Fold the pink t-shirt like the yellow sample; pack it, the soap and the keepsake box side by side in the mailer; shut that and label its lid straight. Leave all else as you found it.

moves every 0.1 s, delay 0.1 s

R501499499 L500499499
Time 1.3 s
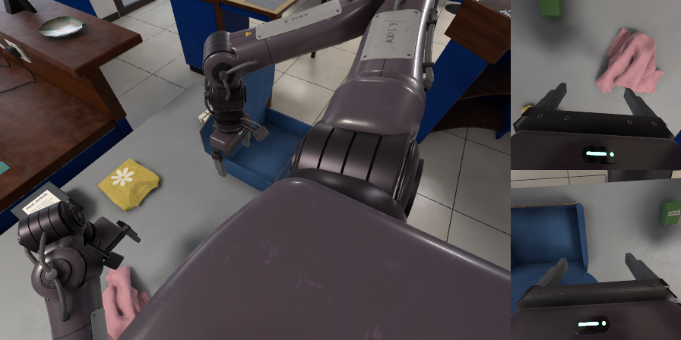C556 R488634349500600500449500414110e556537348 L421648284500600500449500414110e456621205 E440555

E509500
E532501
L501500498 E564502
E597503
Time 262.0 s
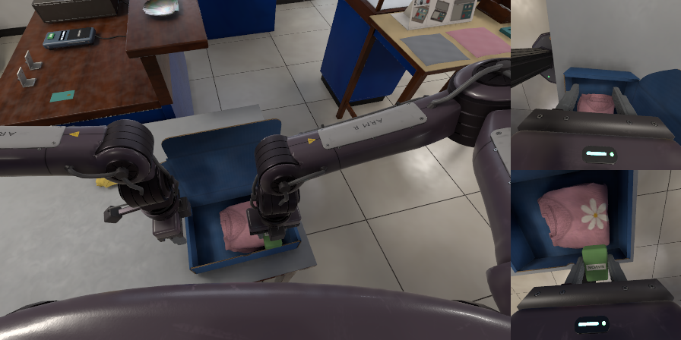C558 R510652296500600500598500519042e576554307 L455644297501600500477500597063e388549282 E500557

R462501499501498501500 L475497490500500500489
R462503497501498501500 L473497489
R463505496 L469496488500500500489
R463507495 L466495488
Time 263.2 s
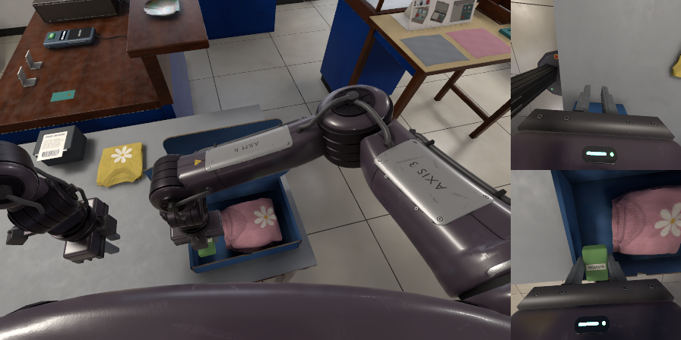C558 R470659294500600500597500523042e537563305 L421640286500600500477500597020e372551238 E500557

hold
hold
hold
hold
R502499499 L502499499
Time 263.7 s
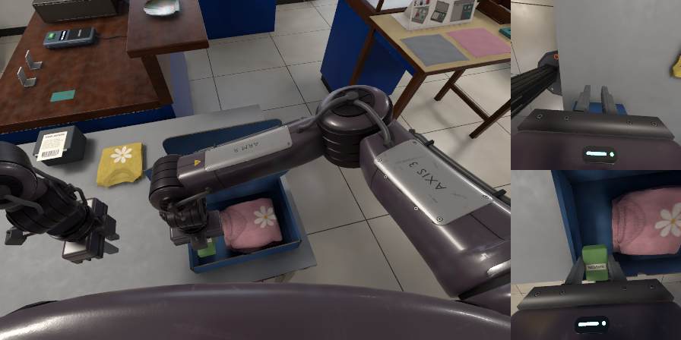C558 R470659293500600500597500523042e537563305 L421640286500600500477500597020e371551237 E500557

R503499499 L503499499
hold
L502500499
hold
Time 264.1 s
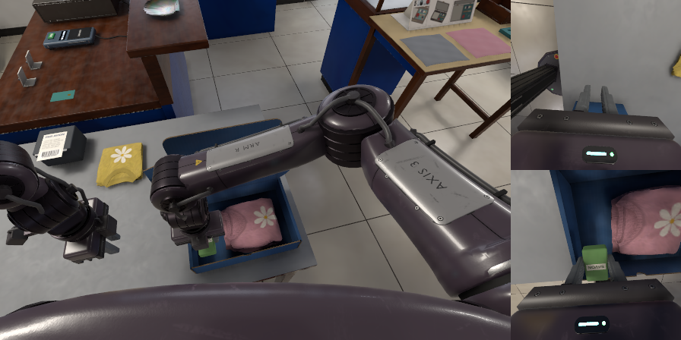C558 R470659293500600500597500523042e538563305 L422640286500600500477500597020e371551238 E500557

hold
R501504499
R502509500
R502515501
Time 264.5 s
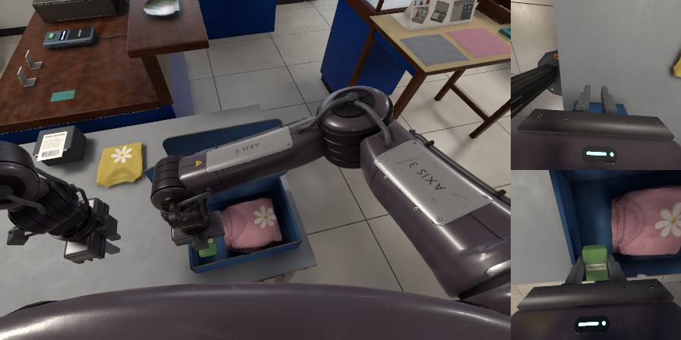C558 R470660294500600500597500523042e538563305 L422640286500600500477500597020e371551238 E500557

R502519501
R501520501
R501520501500499500500
R501520499
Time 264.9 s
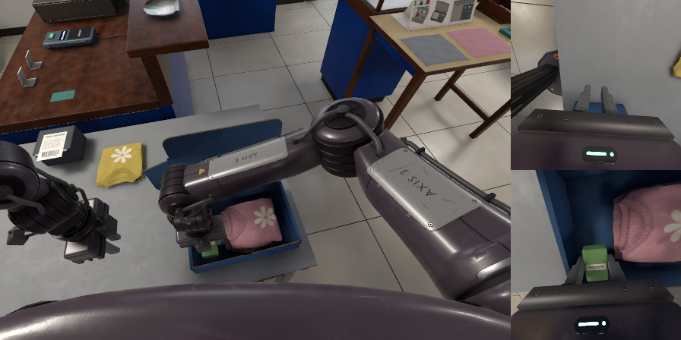C558 R470669294500600500597500523042e537567304 L422640286500600500477500597020e371551238 E500557

R501519499
R501516499e498514495
R501511499e500514495
R501505499
